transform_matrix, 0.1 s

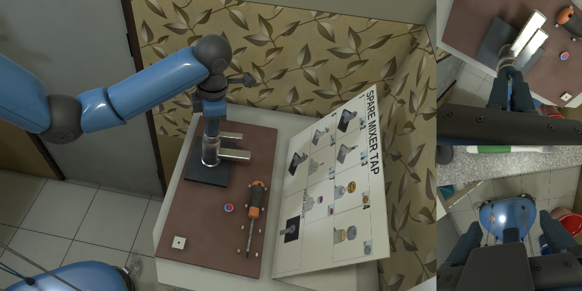R 454 -81 141, 0 0 -100, 0 -100 0, 94. L 501 450 160, 0 0 -100, 33 -94 0, 12. Base. Camera 583 -70 786, -7 60 -80, 99 16 3
right matrix: 1.000 0.000 0.000 0.454 0.000 -1.000 0.000 -0.081 0.000 0.000 -1.000 0.141; gripper: 0.094
left matrix: 0.942 0.334 -0.001 0.501 0.334 -0.942 0.002 0.450 0.000 -0.002 -1.000 0.160; gripper: 0.012
base: 0.000 0.000 0.000

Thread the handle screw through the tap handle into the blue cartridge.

left matrix: 0.942 0.337 -0.001 0.501 0.337 -0.942 0.002 0.450 0.000 -0.002 -1.000 0.160; gripper: 0.009
